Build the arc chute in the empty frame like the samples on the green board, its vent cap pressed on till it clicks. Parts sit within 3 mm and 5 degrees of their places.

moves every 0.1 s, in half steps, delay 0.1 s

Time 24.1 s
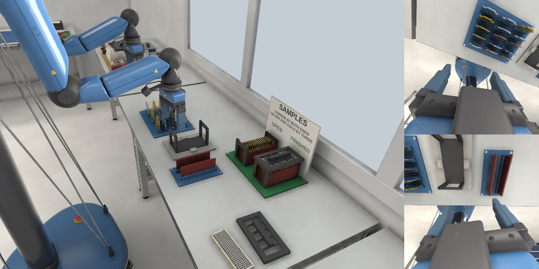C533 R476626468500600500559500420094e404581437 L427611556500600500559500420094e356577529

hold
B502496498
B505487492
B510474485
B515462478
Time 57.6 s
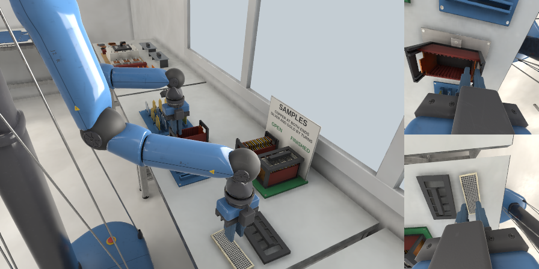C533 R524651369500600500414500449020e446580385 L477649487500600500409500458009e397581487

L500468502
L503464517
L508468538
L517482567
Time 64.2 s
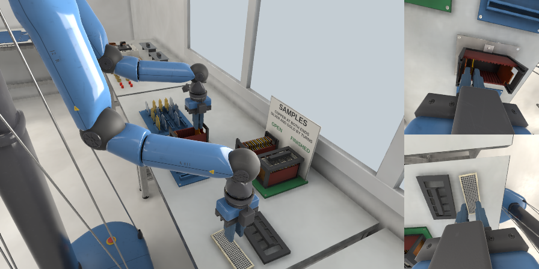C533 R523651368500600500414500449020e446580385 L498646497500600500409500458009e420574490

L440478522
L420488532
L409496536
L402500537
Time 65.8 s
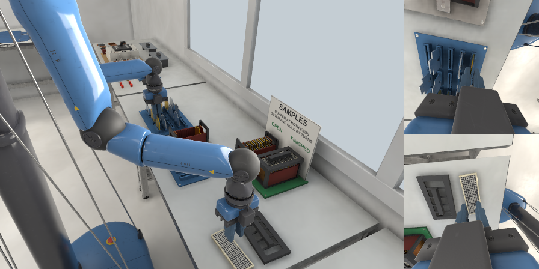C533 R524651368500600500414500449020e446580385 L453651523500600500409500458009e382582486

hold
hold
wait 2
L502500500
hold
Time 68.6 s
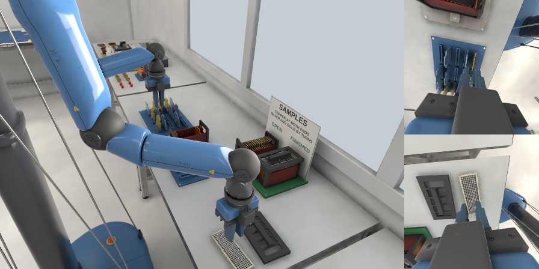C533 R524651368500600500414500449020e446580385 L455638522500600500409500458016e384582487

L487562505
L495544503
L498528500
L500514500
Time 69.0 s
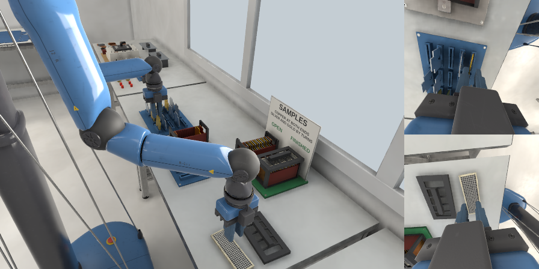C533 R523651368500600500414500449020e446580385 L452650523500600500409500458016e382582486

hold
L500498500
hold
hold
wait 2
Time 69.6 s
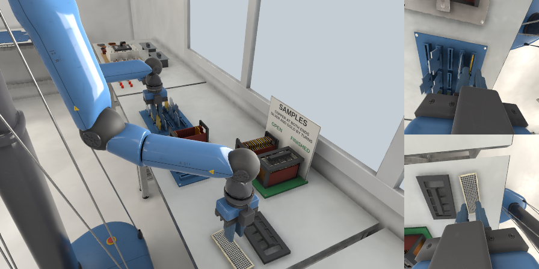C533 R523651368500600500414500449020e446580385 L452651523500600500409500458016e382582486

hold
L498500502
hold
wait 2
L503498496503500505500
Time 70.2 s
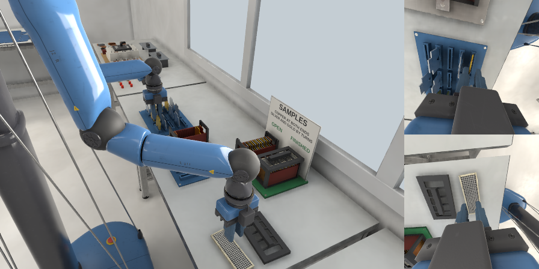C533 R523651368500600500414500449020e446580385 L452651523500600500409500458016e382582486

L506496493508500510500
L510496492513500515500
L510496492517502518500
L508496491515502517500
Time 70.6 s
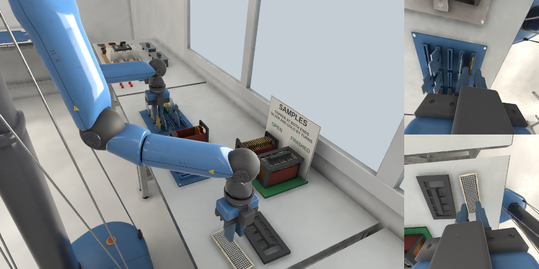C533 R523651368500600500414500449020e446580385 L454650522492599508409495458016e384582487

L506496493510500512500
L503498496505500507500
hold
hold
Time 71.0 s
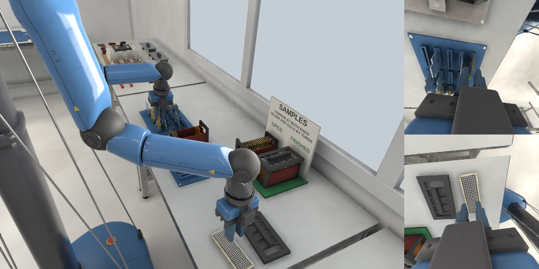C533 R524651368500600500414500449020e446580385 L455650520484598514410491458016e388582488

hold
L500500500500500500484
hold
hold
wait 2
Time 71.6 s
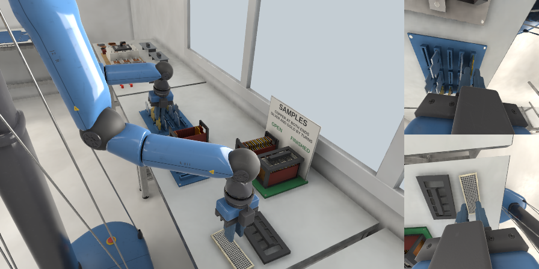C533 R523651368500600500414500449020e446580385 L455650520483598514410491458003e389582489

hold
L500490500
L500474500
L500452498497498495500
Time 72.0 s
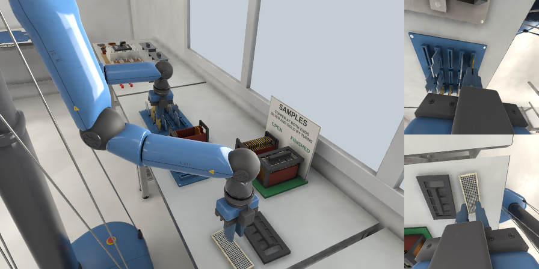C533 R523651368500600500414500449020e446580385 L455648520484598514410491458001e389582489

L503432496490498488500
L512424492483498482500
L525426487482496480500
L551444480485496483500
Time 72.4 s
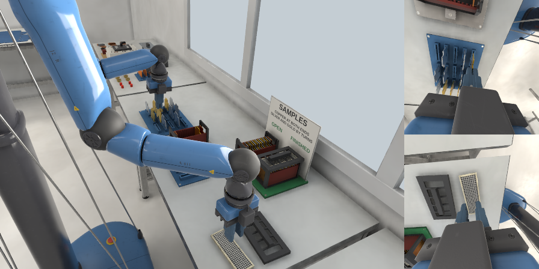C533 R523651368500600500414500449020e446580385 L457634519494600505410497457001e386582488

L578470469492498490500
L596490461496500497500
L600498459
L595500456
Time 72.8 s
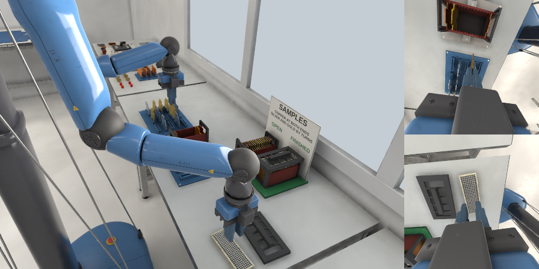C533 R523651368500600500414500449020e446580385 L474628512500600500410500456001e396581491

L588500449
L573502442
L554506438
L533514450
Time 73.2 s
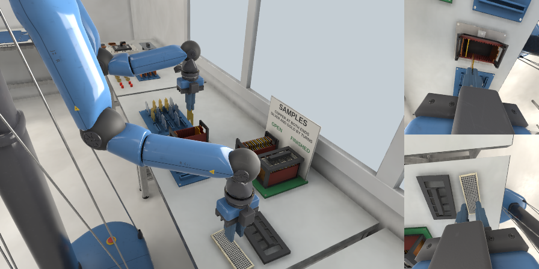C533 R524651368500600500414500449020e446580385 L492629500499600500410500456001e412577491

L513524474
L502524492
L498512500
hold
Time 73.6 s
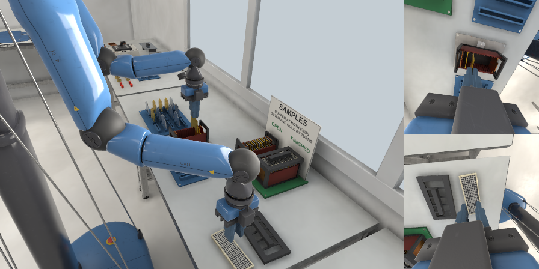C533 R523651368500600500414500449020e446580385 L495633495500600500410500456001e415576489

hold
hold
L500504500500502500500
L500508500500504500500
L500510500
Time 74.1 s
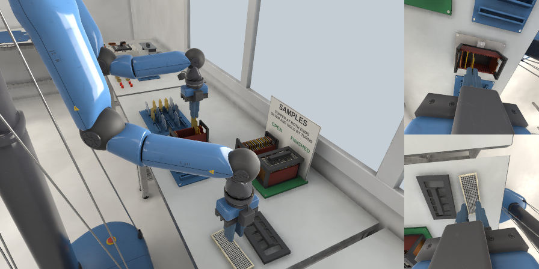C533 R523651368500600500414500449020e446580385 L495634495500600500410500457001e415576489

L500514500
L500522500
L500530500
L498540500
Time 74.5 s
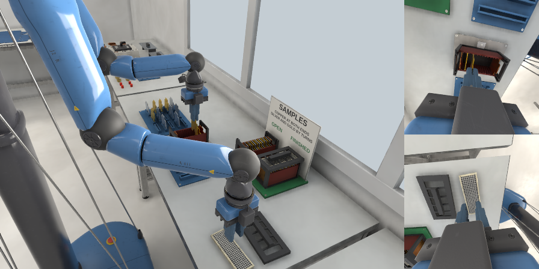C533 R523651368500600500414500449020e446580385 L495638495500600500409500458001e415576489

L498546500
L500540500
L500528500
L500514500
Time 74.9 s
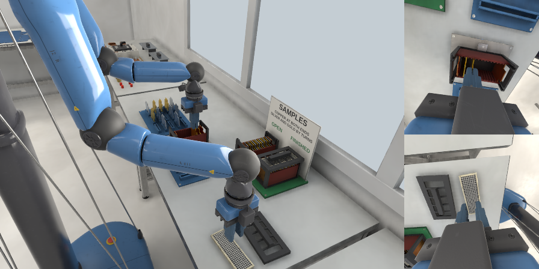C533 R523651368500600500414500449020e446580385 L495646495500600500409500458001e416576489

L500504500
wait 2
L500498500500500500510
L500500500500500500508
hold
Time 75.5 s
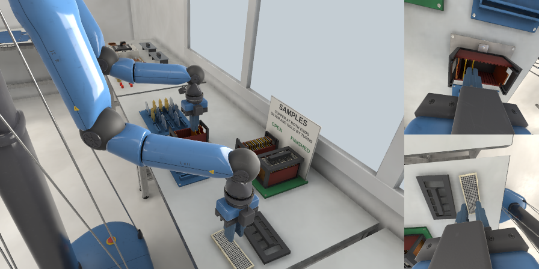C533 R523651368500600500414500449020e446580385 L495649495500600500409500458001e416576489

hold
hold
hold
L498490502
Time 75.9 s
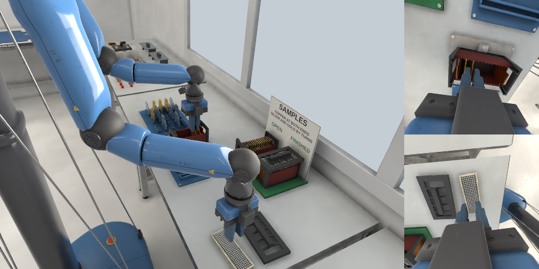C533 R523651368500600500414500449020e446580385 L495649495500600500409500458009e416576489

L495474503
L481470514
L459476532
L437486550
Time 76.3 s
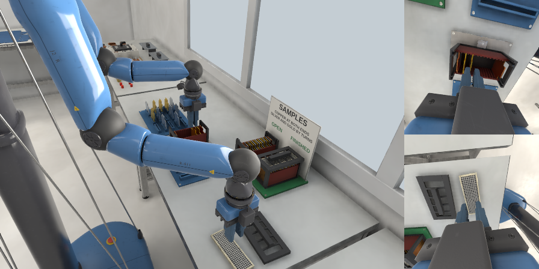C533 R524651368500600500414500449020e446580385 L491643499500600500409500458009e411578490

L422494560
L415498564
L417500565
L417500565
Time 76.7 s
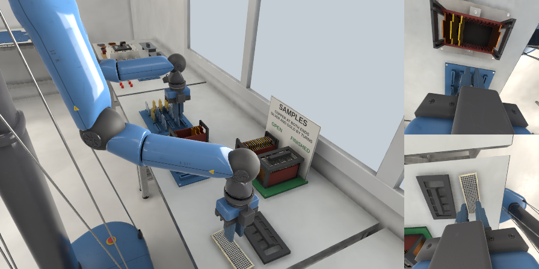C533 R523651368500600500414500449020e446580385 L475642511500600500409500458009e400580491

L417500565
L419500565
L419500567
L426500571
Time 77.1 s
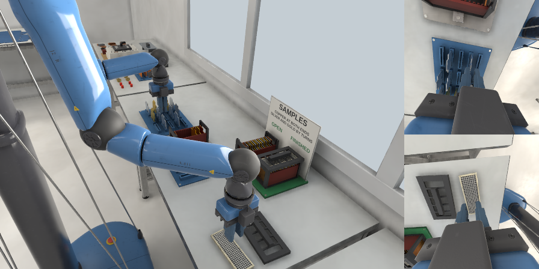C533 R523651368500600500414500449020e446580385 L457642525500600499409500458009e387582489

L438502575
L454514564
L475532544
L491540523
